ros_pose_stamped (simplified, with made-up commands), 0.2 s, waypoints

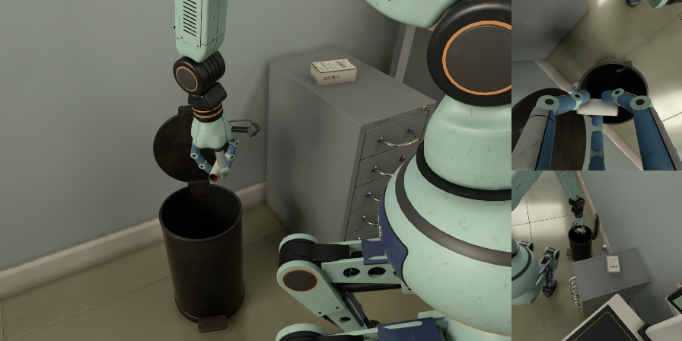R 346 -277 446, -9 -10 -99, 62 77 -14, 26, tips 0 -21 146, 16 8 145, -21 13 147. Camera 226 451 1005, 4 -79 -61, -100 -5 0
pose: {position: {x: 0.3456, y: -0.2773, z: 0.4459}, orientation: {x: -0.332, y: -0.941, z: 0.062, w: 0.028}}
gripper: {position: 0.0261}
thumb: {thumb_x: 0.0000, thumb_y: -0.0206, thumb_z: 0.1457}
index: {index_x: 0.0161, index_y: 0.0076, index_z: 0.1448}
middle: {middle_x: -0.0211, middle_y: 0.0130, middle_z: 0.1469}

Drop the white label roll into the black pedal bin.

pose: {position: {x: 0.3702, y: -0.2616, z: 0.4004}, orientation: {x: -0.301, y: -0.952, z: 0.053, w: 0.025}}
gripper: {position: 0.0113}
thumb: {thumb_x: 0.0000, thumb_y: -0.0176, thumb_z: 0.1442}
index: {index_x: 0.0118, index_y: 0.0082, index_z: 0.1436}
middle: {middle_x: -0.0127, middle_y: 0.0061, middle_z: 0.1424}
